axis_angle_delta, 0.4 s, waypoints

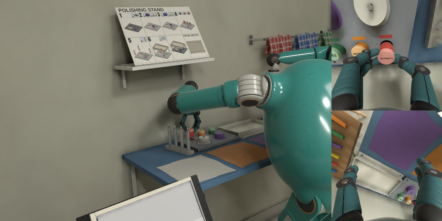R 464 -180 181, -1 0 -100, -73 68 1, 126, tips 0 -75 146, 12 74 147, -12 74 147. L 594 264 77, 14 1 -99, -10 99 0, 29, tips 0 24 145, 12 -23 147, -12 -22 147. Base. Camera -974 928 558, 93 -31 -21, -33 -94 -7

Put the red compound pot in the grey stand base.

right position: 0.0 0.0 0.0
left position: 0.2 0.1 -0.8; gripper: 1.5; thumb: 0.0 -1.1 -0.3; index: 0.0 1.0 -0.3; middle: 0.0 0.8 -0.2
base: 0.0 0.0 0.0
